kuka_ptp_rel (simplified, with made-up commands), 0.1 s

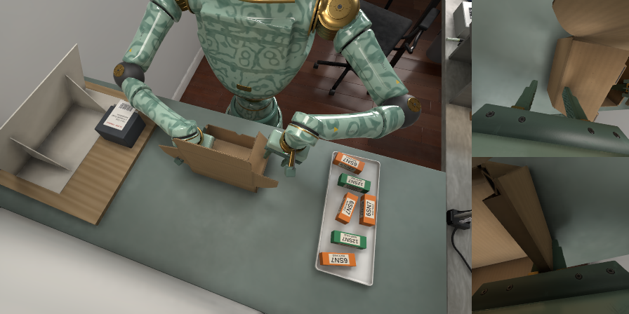R joints 71 20 -78 90 130 -125 115, 397 -69 25, -38 -1 -93, -3 -100 2, 9. L joints 65 52 -59 119 118 -110 93, 419 192 106, -1 -25 -97, -4 -97 25, 50. Torso joints 323. Base. Camera 765 210 820, -40 -17 -90, -33 94 -4

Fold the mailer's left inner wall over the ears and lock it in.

R: GRIP(6.5)
L: PTP_REL {A1 3.86, A2 -3.14, A3 -4.27, A4 0.06, A5 0.93, A6 -3.85, A7 6.25}
L: GRIP(68.3)
